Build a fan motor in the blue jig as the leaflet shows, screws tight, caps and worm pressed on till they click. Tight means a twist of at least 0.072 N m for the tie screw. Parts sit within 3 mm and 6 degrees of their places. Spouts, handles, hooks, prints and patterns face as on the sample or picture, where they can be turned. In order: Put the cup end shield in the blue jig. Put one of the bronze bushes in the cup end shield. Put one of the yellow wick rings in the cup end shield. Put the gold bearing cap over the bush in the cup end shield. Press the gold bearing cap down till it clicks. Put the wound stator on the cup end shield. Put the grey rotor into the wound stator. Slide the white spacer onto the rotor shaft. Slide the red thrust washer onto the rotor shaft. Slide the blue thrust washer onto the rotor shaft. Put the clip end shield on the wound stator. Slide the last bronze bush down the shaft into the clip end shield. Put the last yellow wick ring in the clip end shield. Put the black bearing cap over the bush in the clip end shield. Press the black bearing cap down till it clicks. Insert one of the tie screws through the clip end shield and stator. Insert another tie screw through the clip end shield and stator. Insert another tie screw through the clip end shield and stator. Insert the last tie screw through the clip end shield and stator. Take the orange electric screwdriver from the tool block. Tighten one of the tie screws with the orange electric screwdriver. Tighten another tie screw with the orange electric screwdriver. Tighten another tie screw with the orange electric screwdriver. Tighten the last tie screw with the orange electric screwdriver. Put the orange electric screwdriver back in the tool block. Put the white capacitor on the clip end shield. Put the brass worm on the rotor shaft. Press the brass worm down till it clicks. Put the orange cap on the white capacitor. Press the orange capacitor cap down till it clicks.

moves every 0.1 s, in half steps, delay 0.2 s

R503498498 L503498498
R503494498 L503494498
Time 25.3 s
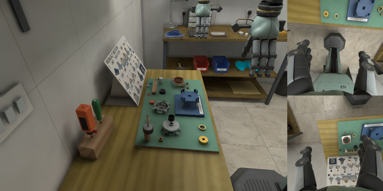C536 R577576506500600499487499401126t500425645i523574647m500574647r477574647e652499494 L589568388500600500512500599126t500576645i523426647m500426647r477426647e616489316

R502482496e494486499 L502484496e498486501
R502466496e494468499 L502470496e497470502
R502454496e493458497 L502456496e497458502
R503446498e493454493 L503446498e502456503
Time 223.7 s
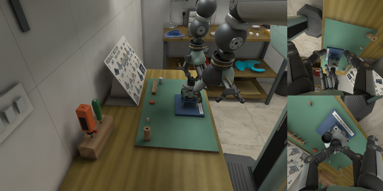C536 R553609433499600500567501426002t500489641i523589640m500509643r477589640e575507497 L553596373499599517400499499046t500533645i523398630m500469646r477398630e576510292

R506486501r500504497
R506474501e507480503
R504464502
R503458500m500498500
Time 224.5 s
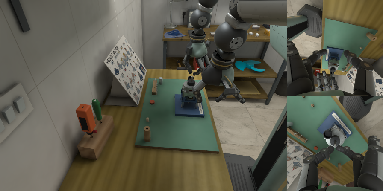C536 R553600433500600500567500426005t500488641i523590639m500511644r477592638e577501498 L553596372499599517400499499046t500533645i523398630m500469646r477398630e576510292

R504498502t500495503m500505502r500504497
R504498502t500496501i500507494r500504497
Rt500497501i500507494m500502501r500504496
Rr500504496
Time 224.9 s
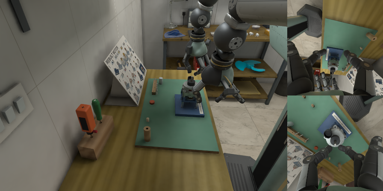C536 R553600433500600500567500426016t500482644i523597634m500517646r477596635e577501498 L553596373499599517400499499046t500533645i523398630m500469646r477398630e576510292

Rm500501500r500504497
Rr500508493
R501498502t500501500m500499500r500506495
R496490505500504500500t500503499i500499500m500495498
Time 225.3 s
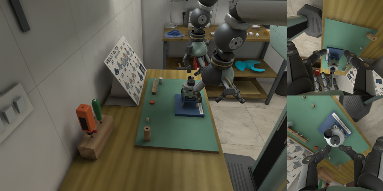C536 R553600433500600500567500426019t500481645i523603629m500518646r477598633e577501498 L553596372499599517400499499046t500533645i523398630m500469646r477398630e576510292

R488482514500510500500t500501500i500499500m500499500
R463496531500524500500t500503499m500496499
R440516547499538498500t500500501i500501499m500502501
R430536554499550498500i500501500
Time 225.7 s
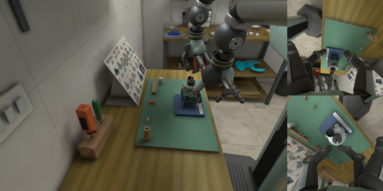C536 R549598436500600500560500420015t500482644i523601630m500515646r477602630e578501500 L553596372499598517400499499046t500533645i523398630m500469646r477398630e576510292

R428548558500562500500m500502501e491540511
R435552551498564501500
R440552547498564501500
R445558546498566501500
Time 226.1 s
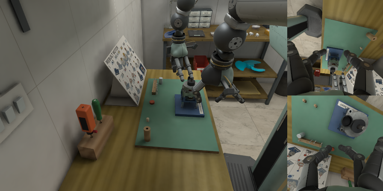C536 R533608448501600498519498402017t500482645i523603629m500516647r477602630e576509503 L553596373499599517400499499046t500533645i523398630m500469646r477398630e576510292

R445562546500564503500
R445568544500558503500
R450568537498550501500
R467558526498536501500
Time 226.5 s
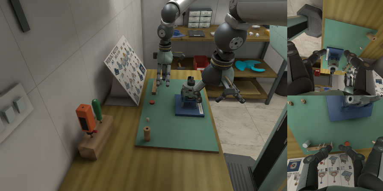C536 R520622457500600497472498404017t500482645i523602629m500517647r477602630e573522503 L553596373499599517400499499046t500533645i523398630m500469646r477398630e576510292

R481548518500522503500
R492532510500510503500e498520490
R500520503 L504498502
R503508500
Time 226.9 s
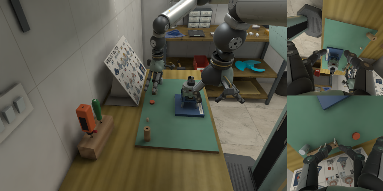C536 R514633461500600497454497412017t500482645i523602630m500517647r477602630e572530500 L553596373499599517400499499046t500533645i523398630m500469646r477398630e576510292

R503502500
hold
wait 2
R503506500
R503516500
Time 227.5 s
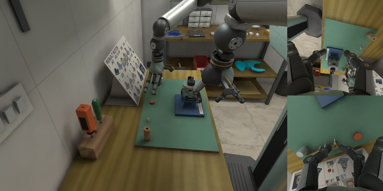C536 R514635461499600497454497411017t500482645i523602630m500517647r477602630e572531500 L553596373499599517400499499046t500533645i523398630m500469646r477398630e576510292

R503522500
R503524500
R503518500
R503512500
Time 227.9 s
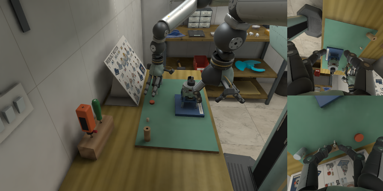C536 R514639461499600497454497411017t500482645i523602630m500517647r477602630e572534499 L553596373499599517400499499046t500533645i523398630m500469646r477398630e576510292

hold
hold
hold
hold
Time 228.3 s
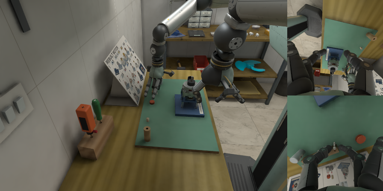C536 R514641461499600497454497411017t500482645i523602630m500517647r477602630e572535498 L553596373499599517400499499046t500533645i523398630m500469646r477398630e576510292

hold
Rt500505500m500496500
Rt500506500m500495500
Rt500506500m500495500
Rt500506500m500495500
Rt500506500m500495500
Rt500502499m500497499
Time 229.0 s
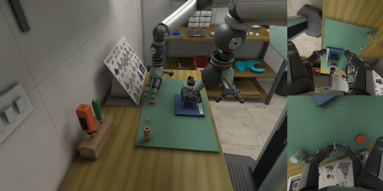C536 R514641461499600497454497411007t500487645i523602630m500512647r477602630e572535499 L553596373499599517400499499046t500533645i523398630m500469646r477398630e576510292

Ri500499501r500499501
hold
Ri500498501r500498501
hold
